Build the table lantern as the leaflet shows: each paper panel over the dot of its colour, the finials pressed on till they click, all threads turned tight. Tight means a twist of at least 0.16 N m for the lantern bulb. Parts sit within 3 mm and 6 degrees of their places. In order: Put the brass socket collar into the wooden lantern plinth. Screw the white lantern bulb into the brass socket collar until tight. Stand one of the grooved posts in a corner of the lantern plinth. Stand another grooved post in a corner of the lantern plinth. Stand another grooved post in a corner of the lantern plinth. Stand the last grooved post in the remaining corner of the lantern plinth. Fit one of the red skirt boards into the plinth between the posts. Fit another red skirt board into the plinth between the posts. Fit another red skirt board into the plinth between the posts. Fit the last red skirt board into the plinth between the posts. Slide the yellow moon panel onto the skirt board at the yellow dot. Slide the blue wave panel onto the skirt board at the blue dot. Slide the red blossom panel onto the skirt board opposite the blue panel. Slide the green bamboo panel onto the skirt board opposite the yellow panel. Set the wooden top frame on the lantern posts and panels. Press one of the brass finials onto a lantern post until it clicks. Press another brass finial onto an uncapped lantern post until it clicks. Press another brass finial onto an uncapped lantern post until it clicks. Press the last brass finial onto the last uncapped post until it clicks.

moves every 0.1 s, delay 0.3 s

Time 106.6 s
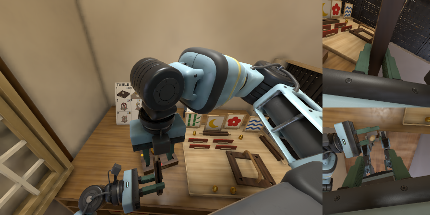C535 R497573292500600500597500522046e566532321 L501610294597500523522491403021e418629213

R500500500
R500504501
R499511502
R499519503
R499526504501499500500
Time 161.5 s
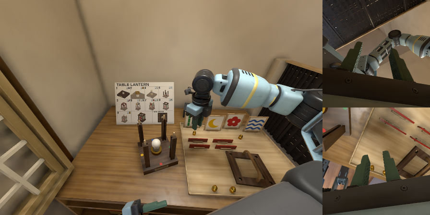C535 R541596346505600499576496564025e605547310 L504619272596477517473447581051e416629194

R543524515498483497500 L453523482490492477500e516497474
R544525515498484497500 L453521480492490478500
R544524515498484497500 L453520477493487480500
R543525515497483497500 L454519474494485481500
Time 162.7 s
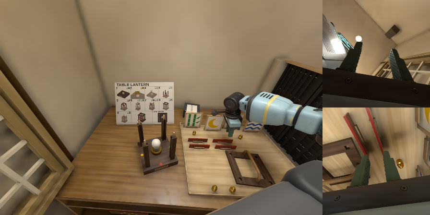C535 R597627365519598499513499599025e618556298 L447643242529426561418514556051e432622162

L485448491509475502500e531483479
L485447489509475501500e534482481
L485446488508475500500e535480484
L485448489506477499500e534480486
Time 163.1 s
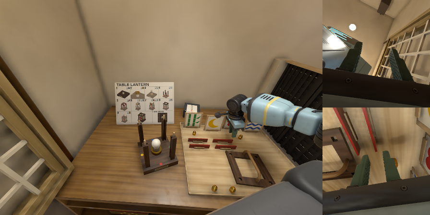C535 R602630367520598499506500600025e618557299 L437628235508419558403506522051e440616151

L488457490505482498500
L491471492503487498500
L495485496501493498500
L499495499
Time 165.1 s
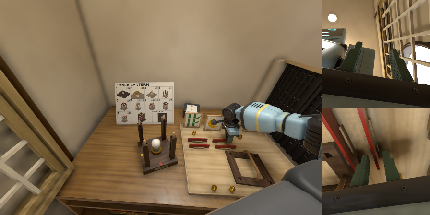C535 R600643367520598499505500600025e615562301 L428597228481412544404507474051e460604143

hold
hold
hold
hold
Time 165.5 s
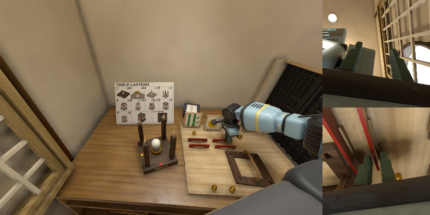C535 R600643367520598499505500600009e615562301 L428597228481412544404507474051e460604143

R500490500
R499480499
R490470497500499500500
R479466493500498500500
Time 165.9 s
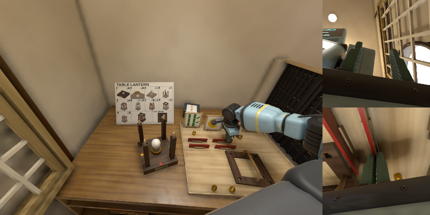C535 R600643367520598499505500600004e615562301 L428597228481412544404507474051e460604143

R469464490500497500500
R462466487500496500500e500487502
R459467486500495500500
R459468486499495500500
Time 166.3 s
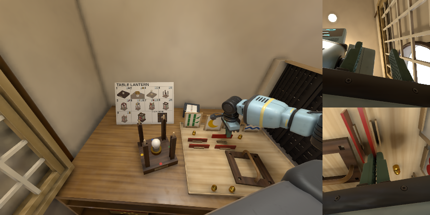C535 R594630365520598500503499600004e617558300 L428597228481412544404507474051e460604143

R458468486499496500500
R458467486500496500500
R458467486500495500500
R459467486499495501500e484488514
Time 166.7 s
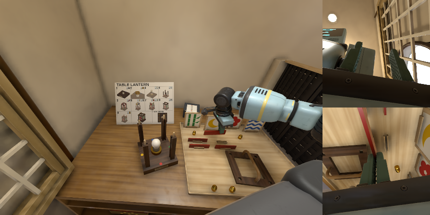C535 R576616359520598501496499600004e617553301 L428597228481412544404507474051e460604143

R459468486499496501500e481486515
R458468486500496500500
R458468486500495500500
R457470486500495500500
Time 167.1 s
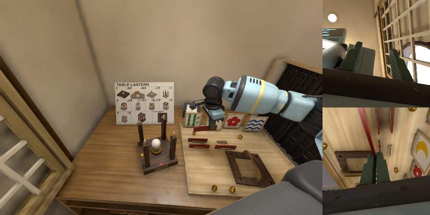C535 R559601352519598502489500599004e611549305 L428597228481412544404507474051e460604143

R455475485500495500500e470479515
R452482484500495500500e467472514
R450491483500495501500e464476513
R449500482499495501500e462488513
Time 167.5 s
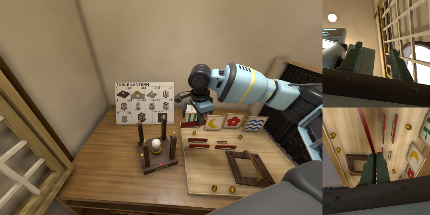C535 R540588346519598504482499598004e601544312 L428597228481412544404507474051e460604143

R452503484500495501500e461495511
R456505485500495501500
R465504488500496501500
R476505491500497500500
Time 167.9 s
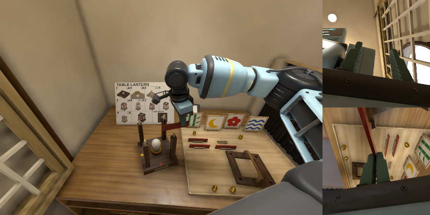C535 R519585338518598505474500597004e585534318 L428597228481412544404507474051e460604143

R488502496
hold
R500500500
hold
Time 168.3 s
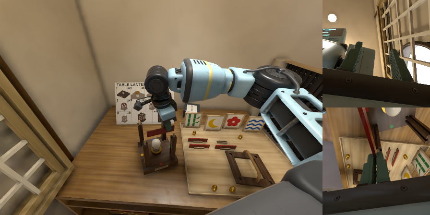C535 R505587334518598507469499595004e572535321 L428597228481412544404507474051e460604143

R500501500500500501500
R499506500499500503500
R499511499498500504500
R500513500498500503500
R500513500
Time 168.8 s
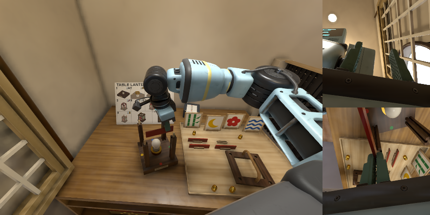C535 R505587334517598507469499595004e571535321 L428597228481412544404507474051e460604143

R500513500
R499511500
R500507500
hold
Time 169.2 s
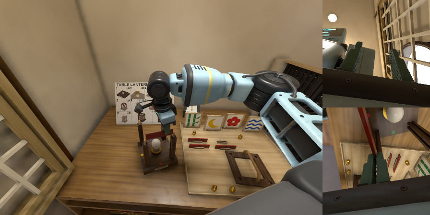C535 R505592334513599504469500595004e573538322 L428597228481412544404507474051e460604143

hold
hold
R500501500
R500503500500499500500
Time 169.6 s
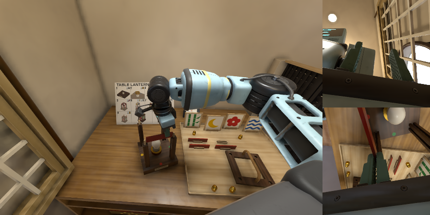C535 R504595334513599504469500595004e573540322 L428597228481412544404507474051e460604143

R500505500
R501505500501500500500
R501505500
R500505500500500500500
R500504500
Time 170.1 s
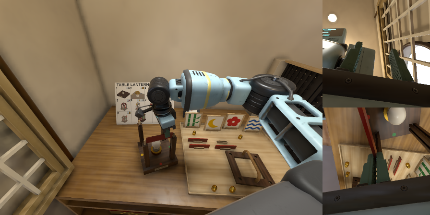C535 R504596334513599504468500595004e573541322 L428597228481412544404507474051e460604143

hold
R500501500
hold
hold
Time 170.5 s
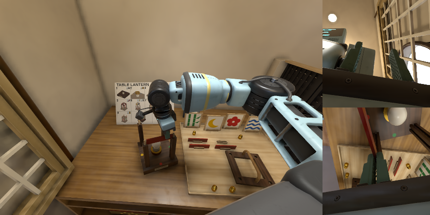C535 R505598334513599505469499595004e573542322 L428597228481412544404507474051e460604143

R499507500502500497500e494498501
R498515500503500495500e489501502
R498523500e492508502
R499529499502500500500e497513502
R501535499
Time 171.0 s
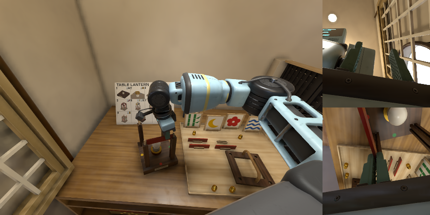C535 R505600334515599506469499595004e572542322 L428597228481412544404507474051e460604143

R501537500
R500537500
R499537500
R500533500
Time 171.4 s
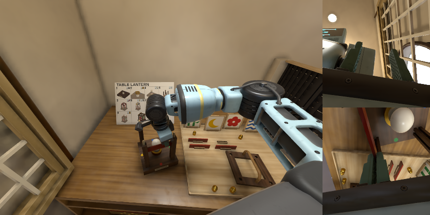C535 R504612333517598509469497595004e570546322 L428597228481412544404507474051e460604142

R500528500
R500520500
R500514499
R500510499
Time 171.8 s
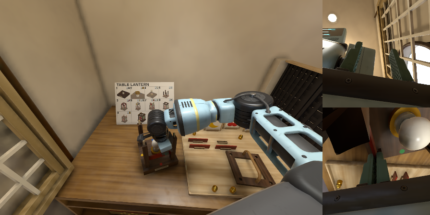C535 R504627333517598509469497595004e569555322 L428597228481412544404507474051e461604142

R500509500e497501500
R499505501
hold
hold
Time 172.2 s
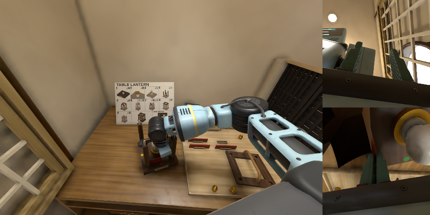C535 R505634333517598509469497595004e568559322 L428597228481412544404507474051e460604142

R500500499500500500512
hold
R500500500
hold
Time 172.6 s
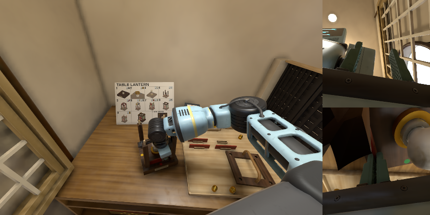C535 R504636334517598509469497595004e567559322 L428597228481412544404507474051e460604143

hold
hold
R500491500
R500481500
R500471501
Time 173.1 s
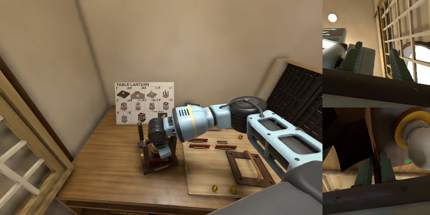C535 R504636333517598509469497595016e567559322 L428597228481412544404507474051e460604143

R500466500
R500457500
R501452500
R503449501e505472499
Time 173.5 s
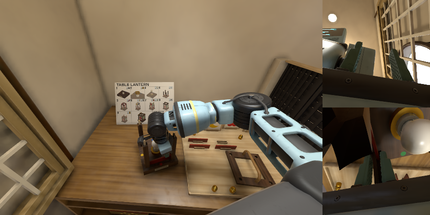C535 R504627334517598509469497595016e569555322 L428597228481412544404507474051e460604143

R505449503499501499503e506471497
R509449504499502499500e508473496
R513450505500503500500
R520456508500504500500
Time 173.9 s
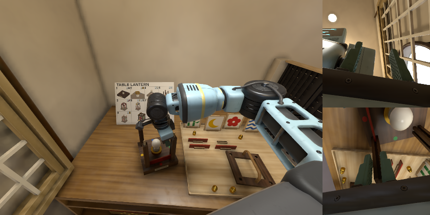C535 R505606334517598509469497595016e571545322 L428597228481412544404507474051e460604142

R527465511499505500505
R533493513499506499500
R536521514499506499500
R537535515499506499500
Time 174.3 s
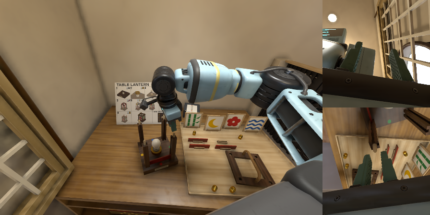C535 R512585337517598508473497596024e577535320 L428597228481412544404507474051e460604143

R536537515500507500500e528515492
R536537514500507500500
R536536513500506500503
R536536514500506500500
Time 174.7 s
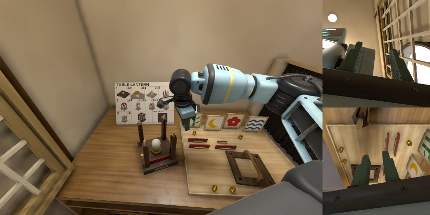C535 R527594343519598504482499598024e588539317 L428597228481412544404507474051e460604143

R535537514500506500500
R535537514500506499500
R535535514500506499500
R534534513500506500500e511510492
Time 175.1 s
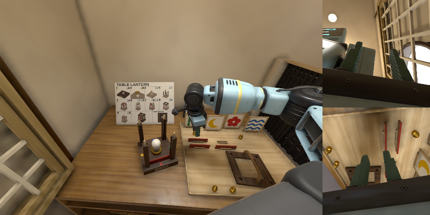C535 R543610349519598502492499600027e599545313 L428597228481412544404507474051e460604142

R530531511500505500500
R523523509500504500500
R516518506499503500500
R509508504500502500500
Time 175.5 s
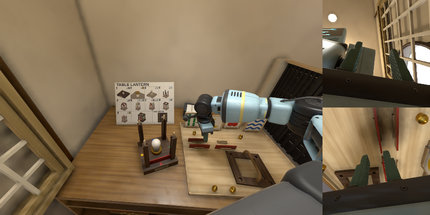C535 R558625355520598500501500600027e605552310 L428597228481412544404507474051e460604143

R503502501
hold
hold
R497507500
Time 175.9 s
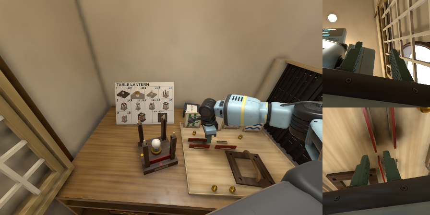C535 R564631357520598499505500600027e606554309 L428597228481412544404507474051e460604143

R495515499
R496521499
R497522499
R498521499
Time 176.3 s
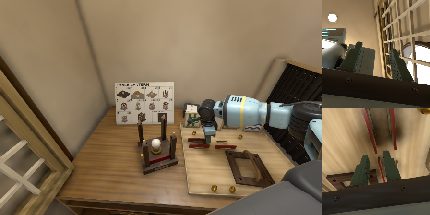C535 R563633357520598499505500600027e606555309 L428597228481412544404507474051e460604143

R499517500
R500510500
hold
hold
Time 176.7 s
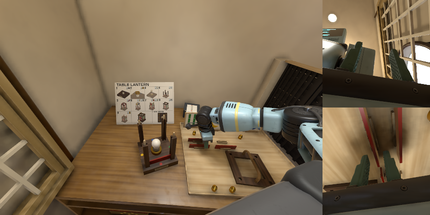C535 R562642357520598499505500600027e604559310 L428597228481412544404507474051e460604143

R500500500500500500473
hold
hold
hold
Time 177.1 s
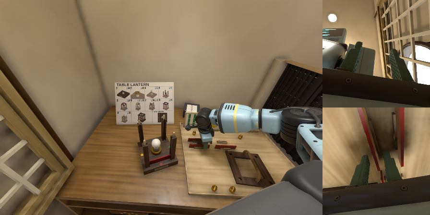C535 R562644357520598499505500600027e603560310 L428597228481412544404507474051e460604143

hold
hold
R500492500
R499482500
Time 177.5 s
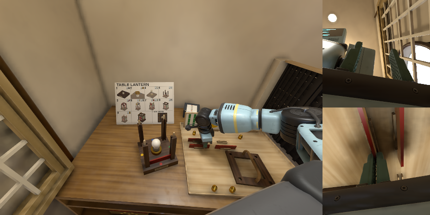C535 R562644357520598499505500600004e603560310 L428597228481412544404507474051e460604143

R493471501500499500500e501486502
R484466502500498500500e495484505
R473464503500496500500e488486509
R465465505500494500500e481487512
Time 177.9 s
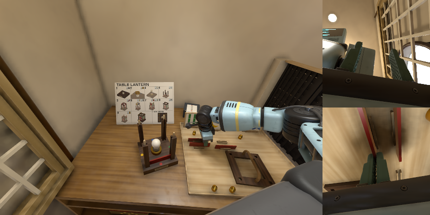C535 R561638357520598499505500600004e604559310 L428597228481412544404507474051e460604143

R462467504499494500500e476488513
R462465505500494500500e475487512
R462466505500494500500e473486512
R462468504500494500500
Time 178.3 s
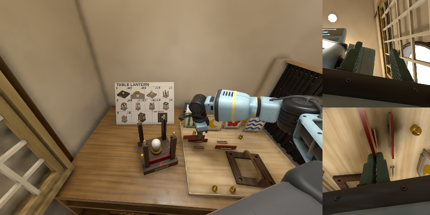C535 R549623358520598501498500600004e600552313 L428597228481412544404507474051e460604142

R461465505500494500500
R462465505500494500500
R462466504500494501500
R462467504500494501500
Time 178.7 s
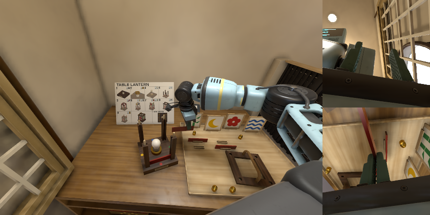C535 R533609360519598502489500599004e588547318 L428597228481412544404507474051e460604143

R461468505500494500500
R460470505500494500500e460483503
R459479504500494500500
R460490504500494500500
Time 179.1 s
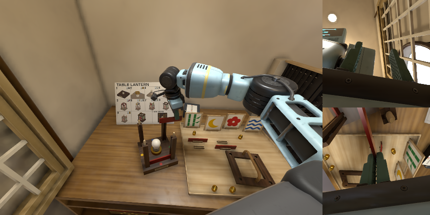C535 R516594362518598504480500598004e574541322 L428597228481412544404507474051e460604143

R468499504500495500500
R477501503501496501500
R488501502
R497501500
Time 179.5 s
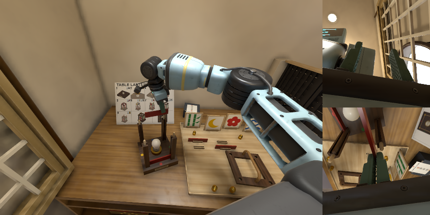C535 R499586364518598505471501596004e557536322 L428597228481412544404507474051e460604143

hold
hold
R499505501499500502500
R499510501499500504500
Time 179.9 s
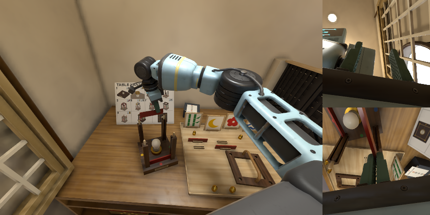C535 R494587365517598506469500595004e550537322 L428597228481412544404507474051e460604143

R500513500499500503500
R500513500
R500513500
R500511500
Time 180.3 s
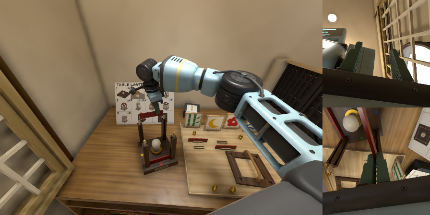C535 R494589365514599505469499595004e552538322 L428597228481412544404507474051e460604143

R500507500
hold
hold
hold
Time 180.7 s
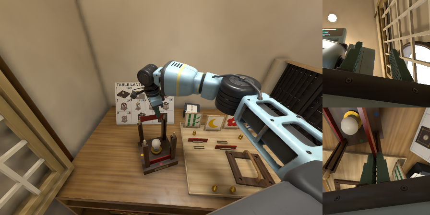C535 R494594365514599505469500595004e552541323 L428597228481412544404507474051e460604143

R500501499
R500503499500500501500
R500505500
R501505501
R501505501
R500506500e500499500
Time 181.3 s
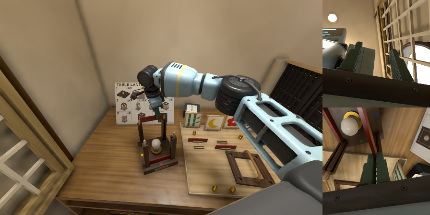C535 R494595365513599505469499595004e553542323 L428597228481412544404507474051e460604143

R500505500
hold
hold
R499507499502500497500
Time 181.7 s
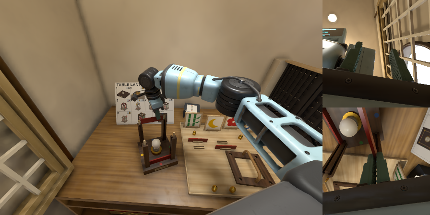C535 R494598365513599505469499595004e553543323 L428597228481412544404507474051e460604143

R498515499503500495500
R498524499503500497500
R500529500
R501535500
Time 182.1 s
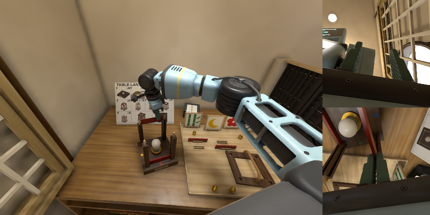C535 R494599365514599506469499595004e552543323 L428597228481412544404507474051e460604143

R500537500
R499538500
R499537500e496516499
R500533500e496514498
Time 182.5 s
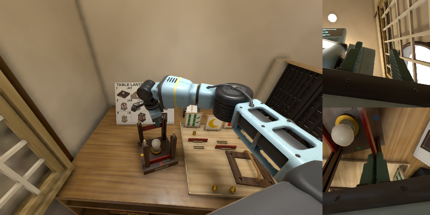C535 R494612365517598508469497595004e551549323 L428597228481412544404507474051e460604143

R500528500e496514498
R500520500e497510498
R500515499
R499509500
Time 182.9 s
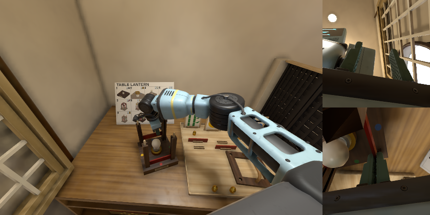C535 R494627364517598508469497595004e549557322 L428597228481412544404507474051e460604142

R500509500
R500506500
hold
hold
